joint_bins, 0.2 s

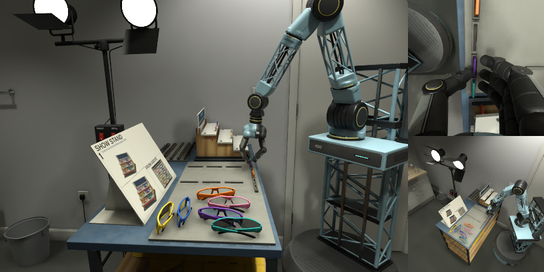R joints -3 19 -39 139 31 23 -26, 435 -239 65, 9 -6 -99, 81 -58 11, 12, tips 0 -18 176, 30 16 178, 0 17 178, -30 16 178. Torso joints 443. Base. Camera 1227 709 452, -47 -85 -22, -87 49 -3

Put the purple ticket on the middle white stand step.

134 132 135 129 134 124 122 20 128 128 128 128 128 128 128 128 128 128 128 128 128 128 128 128
